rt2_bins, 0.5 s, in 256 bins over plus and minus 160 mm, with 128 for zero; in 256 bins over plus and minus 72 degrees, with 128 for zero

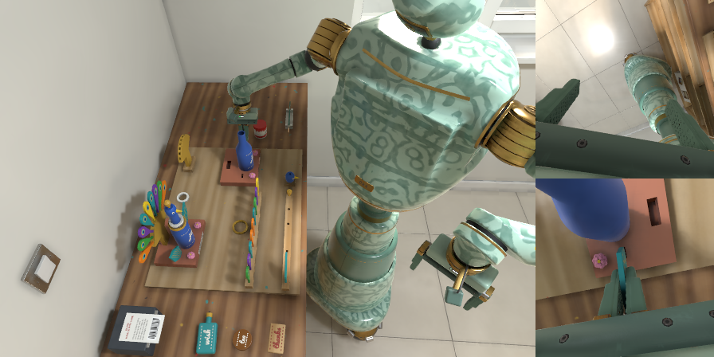R 133 -531 105, 21 18 -96, 66 -75 0, 6. L 291 288 386, 0 0 -100, 0 -100 0, 110. Base. Camera 709 253 1126, -39 -45 -80, -71 70 -5

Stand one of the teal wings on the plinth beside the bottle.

0 128 127 123 128 128 128 241 128 128 128 128 128 128 0 128 128 128
